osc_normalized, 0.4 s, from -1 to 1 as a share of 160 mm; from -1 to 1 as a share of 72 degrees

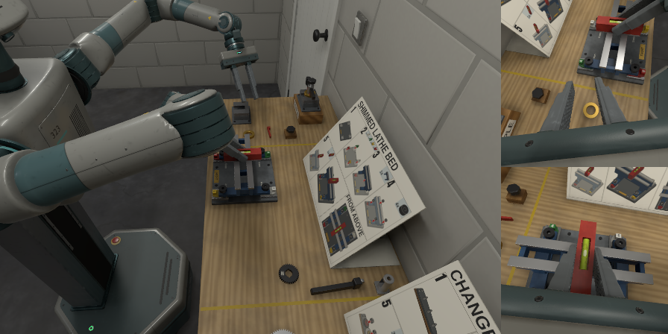R 562 81 112, 69 0 -72, 0 -100 -1, 28. L 599 298 182, 23 -63 -74, -94 -34 0, 36. Base. Camera 545 -615 769, 4 69 -72, 100 -6 0

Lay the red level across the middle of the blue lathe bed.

[0.001, 0.000, -0.007, -0.001, 0.002, 0.004, 0.02, 0.000, 0.000, 0.000, 0.000, 0.000, 0.000, 0.44, 0.000, 0.000, 0.000]
